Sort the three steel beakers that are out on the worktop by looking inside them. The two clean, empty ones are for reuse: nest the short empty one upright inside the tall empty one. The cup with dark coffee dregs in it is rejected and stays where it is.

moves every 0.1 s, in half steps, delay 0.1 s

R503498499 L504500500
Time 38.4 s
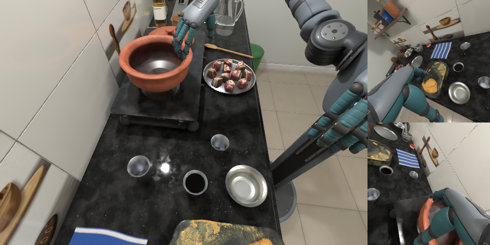C555 R512581374500600500422500438096t515488623i521606624m504606625r487607622l472604602e584550423 L567564295500600500578500562096t515512623i521394624m504394625r487393622l472396602e626518255

R509506489500498500500
R517516473500492500500
R525528455500488500500
R532538440500484500500
R536546433500482500500
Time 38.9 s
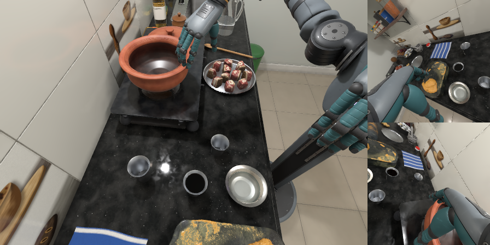C555 R516587365500600500427501432096t515488623i521606624m504606625r487607622l472604602e583551423 L567564295500600500578500562096t515512623i521394624m504394625r487393622l472396602e626518255

R538550430499480502500
R538552430499480502500 L503498499
R538554430500480500500
R537558431500482500500
R534560434498482499500
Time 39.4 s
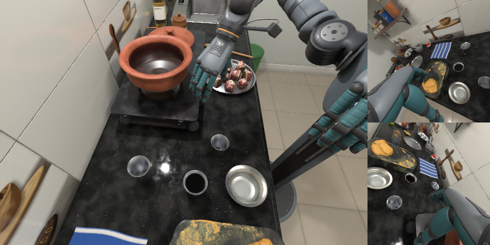C555 R526602346500600501441501419096t515488623i521606624m504606625r487607622l472604602e575553421 L567564295500600500578500562096t515512623i521394624m504394625r487393622l472396602e626518255

R533564438498480499500
R532568440499480502500
R532572444499480502500
R528576451500480500500
R520574463500482500500
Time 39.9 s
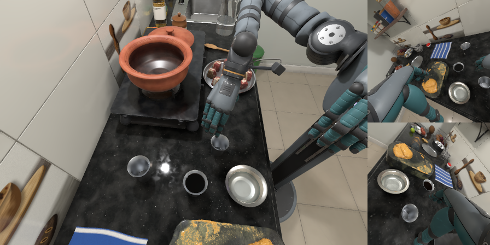C555 R533622330500600500457501410096t515488623i521606624m504606625r487607622l472604602e560562415 L567564295500600500578500562096t515512623i521394624m504394625r487393622l472396602e626518255

R516568474499484502500
R511554486499488502500
R506540494499492502500
R504524498500494500500
R503508499500498500500
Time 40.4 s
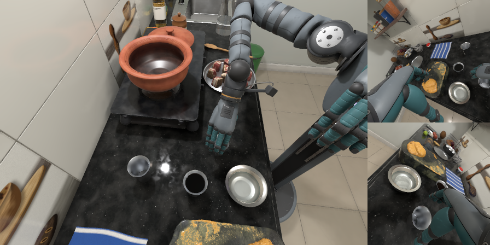C555 R535635326500600500467500405096t515488623i521606624m504606625r487607622l472604602e554568412 L567564295500600500578500562096t515512623i521394624m504394625r487393622l472396602e626518255

hold
hold
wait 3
R506498499
hold
hold
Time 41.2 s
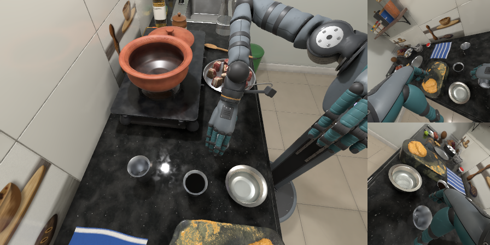C555 R535635326500600500467500406096t515488623i521606624m504606625r487607622l472604602e554568412 L567564295500600500578500562096t515512623i521394624m504394625r487393622l472396602e626518255

R503502499
R501522498t500506501i500494501m500494500r500494500l500496502
R501544498t500511501i500489501m500488500r500488500l500491504
R501542498t500511501i500488501m500488500r500488500
R503530499t500512500i500488500m500488500r500488500
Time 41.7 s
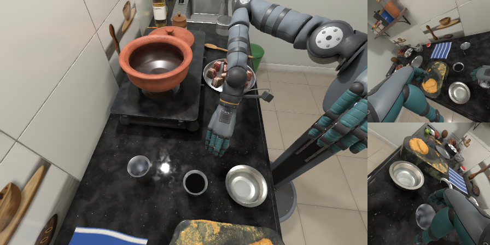C555 R535643326500600500467500406083t515498624i521595626m504596625r488596622l472597606e553571410 L567564295500600500578500562096t515512623i521394624m504394625r487393622l472396602e626518255

R503518499t500512500i500489500m500488500r500488500l501495503
R504510500t500512500i500489500m500488500r500488500l501490503
Rt500512500i500489500m500488500r500489500l501487503
R502500501t500504500i500499500m500500499r500495500
Rt500499500i500499500m500499500l500498500
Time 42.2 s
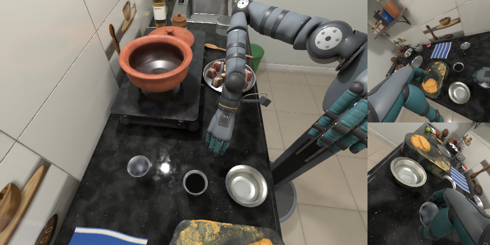C555 R535645326500600500467500406053t515513624i521580626m504581625r488580622l473583609e552572410 L567564295500600500578500562096t515512623i521394624m504394625r487393622l472396602e626518255

Rt500499500i500499500m500499500r500496500l500496500
Rt500505500i500495500m500496500r500498500l500497500
Rt500509499i500494499
Rm500497499r500497500l500496500
Rt500508499i500494499m500495499r500496500l500495500
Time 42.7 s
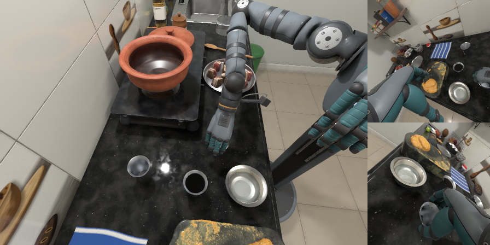C555 R535645326500600500467500406049t515515624i521578625m504580625r488577622l473579609e552572410 L567564295500600500578500562096t515512623i521394624m504394625r487393622l472396602e626518255

Rm500494500r500495500l500495500
Ri500495500
R503496499t500507500
R503482499t500508500m500496499
R503464499
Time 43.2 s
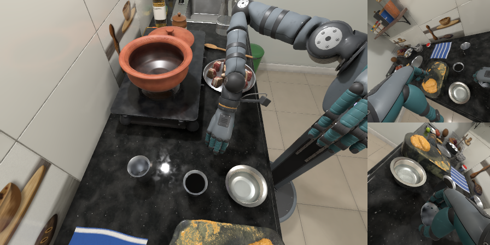C555 R535644326500600500467500406049t515514624i521576625m504579626r487573622l473574609e553572410 L567564295500600500578500562096t515512623i521394624m504394625r487393622l472396602e626518255

R501444498499504502500t500507500i499497500m500497499
R498428496499508502500t500506500i499498500
R484416492500514500500
R466410486500520500500t500505499
R445418478499522502500
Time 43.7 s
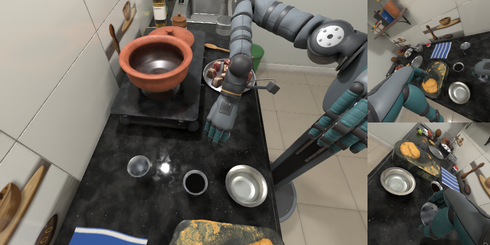C555 R530624324499600500457499410049t515514625i521577626m503579625r487573622l473574609e554568411 L567564295500600500578500562096t515512623i521394624m504394625r487393622l472396602e626518255

R429436470499522502500
R417456468500522500500
R410472466501520503500e452538440
R407486464501520503500
R405494463500522504500
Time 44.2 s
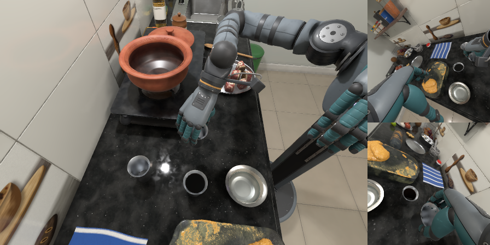C555 R507613316499600500440499420049t515514624i521577626m503579625r487573622l473574609e542578398 L567564295500600500578500562096t515512623i521394624m504394625r487393622l472396602e626518255

R404498465500522504500
R404500465500522504500
R404500465500522504500
R406500466500522504500
R417502470500520504500
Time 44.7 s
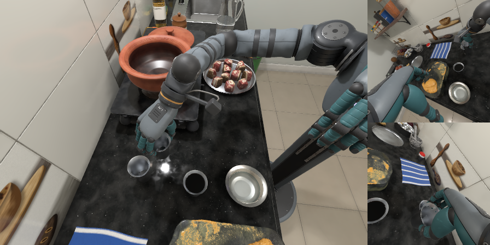C555 R478613305498600500424498435049t515514624i521577626m503579625r487573622l473574609e534583377 L567564295500600500578500562096t515512623i521394624m504394625r487393622l472396602e626517255

R433504475500516504500
R453506485500510504500 L504500500
R470508491
R486506496
hold
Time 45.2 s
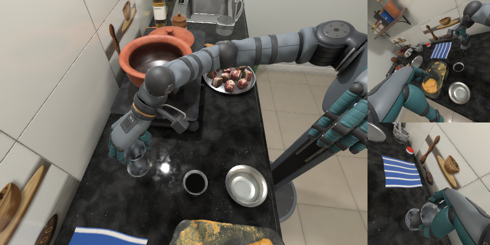C555 R468615301497600500420497440049t515514624i521577626m503579625r487573622l473574609e532582366 L567564295500600500578500562096t515512623i521394624m504394625r487393622l472396602e626517255

hold
hold
R501510498
R499524494
R500536496
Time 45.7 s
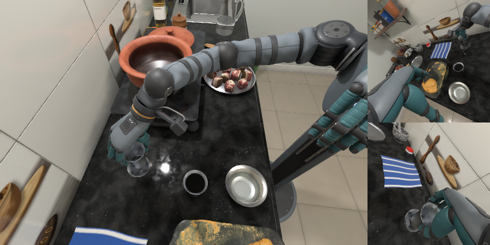C555 R467618301496600500420497440049t515514624i521577626m503579625r487573622l473574609e532583365 L567564295500600500578500562096t515512623i521394624m504394625r487393622l472396602e626517255

R504542498
R506544499
R506544499
R503538499
R503532499e501506494
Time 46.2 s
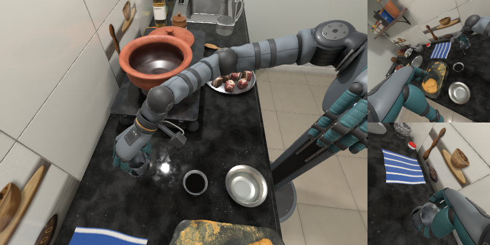C555 R467630300496600499420497440049t515514624i521577626m503579625r487573622l473574609e533588365 L567564295500600500578500562096t515512623i521394624m504394625r487393622l472396602e626517255

R504522500
R503512502
R503506502
hold
hold
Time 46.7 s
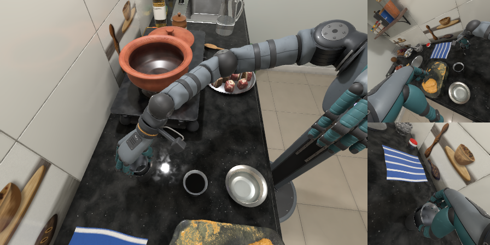C555 R467633301496600499420496440049t515514624i521577626m503579625r487573622l473574609e533589365 L567564295500600500578500562096t515512623i521394624m504394625r487393622l472396602e626517255

hold
hold
hold
R507496500
hold
hold
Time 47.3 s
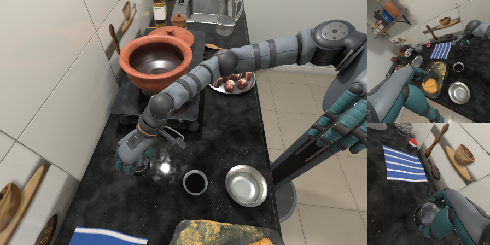C555 R467633301496600499420496440049t515514624i521577626m503579625r487573622l473574609e533589366 L567564295500600500578500562096t515512623i521394624m504394625r487393622l472396602e626517255

hold
Rt500504500i500498500m501498500
Rt500501500i500499500m500499500
Rt500499500i500501500m500501500r500501500l500501500
Rt500499500i500502500m500501500r500502500l500502500
Rt500498500i500503500m500502500r500503500l500503500
Rt500497500i500503500m500503500r500503500l500503500
Rt500494500i500507500m500506500r500507500l500507500
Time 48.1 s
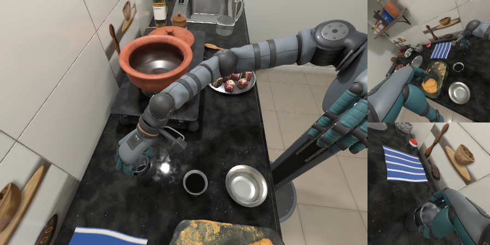C555 R467633301496600500420496440054t515511624i521579626m504581626r487575622l473577609e533589366 L567564295500600500578500562096t515512623i521394624m504394625r487393622l472396602e626517255

Rt500490500i500512500m500510500r500514500l500514499
Rt500490500i500512500m500511500r500515500l500515498
Rr500512500
Rt500498500l500504499
Rl500502499
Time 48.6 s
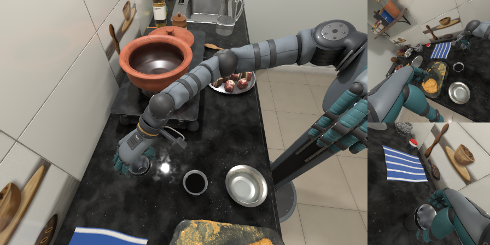C555 R467633301496600500420496440078t515500624i521593626m504593626r487593622l472594608e533589366 L567564295500600500578500562096t515512623i521394624m504394625r487393622l472396602e626517255

hold
R504490500
R506476501
R511452505
R523434509
R541422518
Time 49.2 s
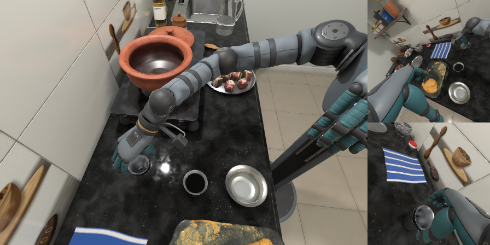C555 R468626301496600499420496440078t515500624i521593626m504594626r487594622l473592608e533586368 L567564295500600500578500562096t515512623i521394624m504394625r487393622l472396602e626517255

R556420523
R557434526501500498500
R547456519
R527478510
hold
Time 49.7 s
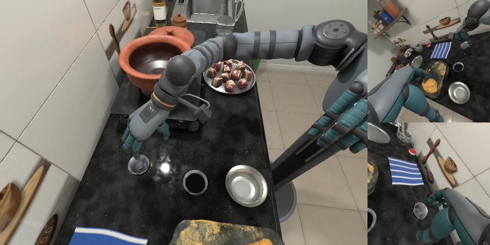C555 R481609307496600500420496440078t515501624i521593626m504594626r487594622l473592608e534582378 L567564295500600500578500562096t515512623i521394624m504394625r487393622l472396602e626517255

R504500500
hold
hold
hold
hold
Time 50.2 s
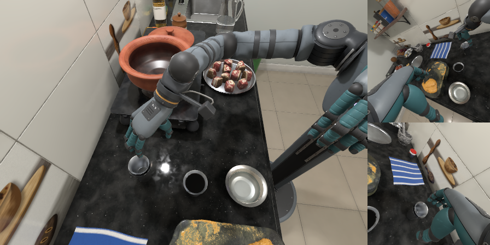C555 R481610307496600500420497440078t515501624i521593626m504594626r487594622l473592608e534582378 L567564295500600500578500562096t515512623i521394624m504394625r487393622l472396602e626517255

R503498499
hold
hold
hold
hold
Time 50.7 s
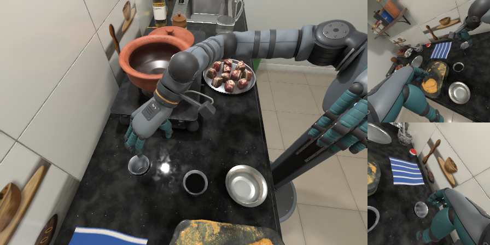C555 R481610307496600500420497440078t515501624i521593626m504594626r487594622l473592608e534582378 L567564295500600500578500562096t515512623i521394624m504394625r487393622l472396602e626517255

done
